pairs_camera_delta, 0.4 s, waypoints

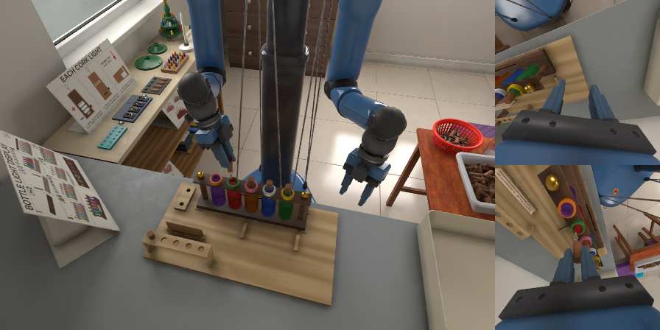R -56 -13 840, 32 76 57, 50 -65 58, 18. L 286 80 808, -11 77 62, 72 50 -48, 46. Base. Camera 855, -3 -67 -74

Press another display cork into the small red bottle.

R: position x=+5 y=-2 z=+3 rotation rx=+0.0 ry=+0.1 rz=-0.2 grip=-18 | L: position x=+0 y=+0 z=+0 | base forward=+0 left=+0 turn_left=+0.0
